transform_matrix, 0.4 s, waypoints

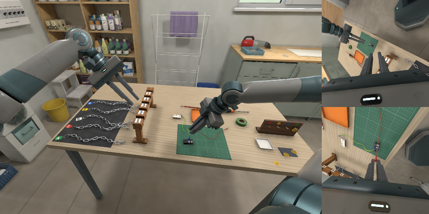R 493 -404 129, 34 27 -90, -89 39 -22, 9. L 609 -170 309, -30 -50 -81, -3 86 -52, 20. Camera 132 -44 633, 71 -37 -60, -47 -88 0
right matrix: -0.292 -0.894 0.340 0.493 -0.880 0.391 0.269 -0.404 -0.374 -0.221 -0.901 0.129; gripper: 0.009
left matrix: -0.955 -0.032 -0.296 0.609 0.127 0.856 -0.501 -0.170 0.269 -0.516 -0.813 0.309; gripper: 0.020

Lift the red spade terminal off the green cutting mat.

right matrix: 0.139 -0.856 0.498 0.498 -0.811 0.191 0.554 -0.371 -0.569 -0.481 -0.667 0.172; gripper: 0.000
left matrix: -0.952 -0.035 -0.302 0.590 0.131 0.849 -0.512 -0.196 0.275 -0.527 -0.804 0.311
